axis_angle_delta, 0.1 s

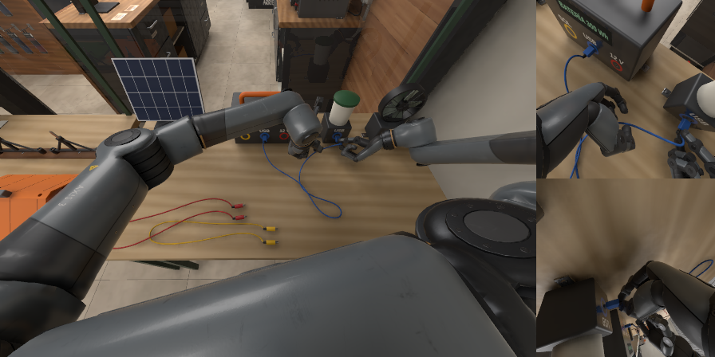R 498 -393 49, 80 57 -19, -45 35 -82, 0, tips 14 39 123, 24 53 124, 6 44 69, -13 41 61. L 480 -269 63, -6 -72 -69, -61 -52 59, 11, tips 17 -27 108, 26 -66 109, 6 -44 75, -13 -40 67. Base. Head -14 58. Camera 117 -17 547, 51 -13 -85, -24 -97 0

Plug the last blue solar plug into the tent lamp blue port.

right position: 0.6 -0.1 0.3; rotation: 0.46 0.78 0.42 1.2; thumb: 0.4 0.5 -0.2; index: 0.0 -0.4 -0.2; middle: 0.0 0.0 0.0; ring: 0.0 0.0 0.0
left position: 0.0 0.0 0.0; gripper: 1.1; thumb: -0.1 0.0 0.0; index: 0.0 0.0 0.0; middle: 0.0 0.0 0.0; ring: 0.0 0.0 0.0
